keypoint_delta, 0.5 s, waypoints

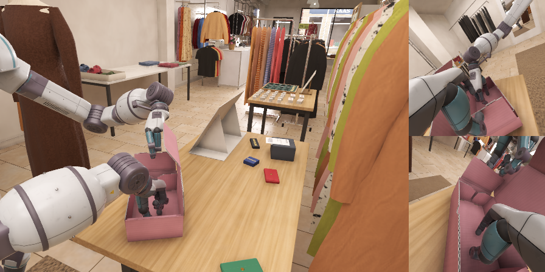R -139 557 662, 9 100 -2, 35 -1 94, 19, tips 21 30 153, 22 86 155, 8 54 93. L -164 420 812, 3 96 -29, -14 29 95, 33, tips 24 -22 138, 24 -95 139, 8 -54 93. Base. Camera 581, 1 38 92, 100 -4 0

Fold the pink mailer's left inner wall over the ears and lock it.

R499513500496500496499500504t503500500i499502500m500500500 L499510502503499500503503508t500500499i501506496m500500500 B500500500
